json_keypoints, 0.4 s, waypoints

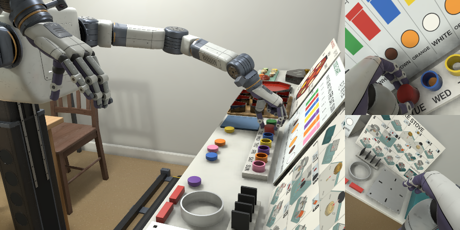R 460 -333 301, 0 0 -100, 100 0 0, 96, tips 15 -12 123, 21 106 124, 4 106 125, -13 107 122, -28 104 102. L 741 267 47, 0 0 -100, -100 0 0, 28, tips 15 -26 124, 24 -69 125, 5 -69 125, -10 -43 56, -22 -42 51. Base. Camera 848 -796 459, -38 87 -33, 92 38 -5
{"right": {"points": [460.2, -333.1, 421.4, 402.1, -333.1, 301.4, 518.1, -333.0, 301.3], "thumb": [15.0, -12.0, 123.1], "index": [21.1, 105.7, 124.2], "middle": [3.9, 106.3, 125.3], "ring": [-12.5, 106.7, 121.6], "little": [-28.1, 104.4, 102.2]}, "left": {"points": [740.3, 267.0, 167.3, 716.7, 266.5, 47.2, 764.6, 266.5, 47.4], "thumb": [14.6, -26.0, 124.1], "index": [24.1, -68.9, 125.0], "middle": [5.1, -68.9, 124.5], "ring": [-10.3, -42.6, 56.1], "little": [-21.9, -41.8, 50.9]}, "base": [0.0, 0.0, 0.000]}

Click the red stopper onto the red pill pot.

{"right": {"points": [460.5, -332.8, 421.4, 402.4, -332.8, 301.4, 518.4, -332.7, 301.3]}, "left": {"points": [739.8, 266.7, 167.5, 711.4, 266.3, 47.4, 768.8, 266.3, 47.5], "thumb": [14.6, -19.2, 124.1], "index": [24.6, -75.5, 125.0], "middle": [5.1, -75.4, 124.5], "ring": [-10.3, -41.6, 57.1], "little": [-21.3, -41.4, 51.3]}, "base": [0.0, 0.2, 0.000]}
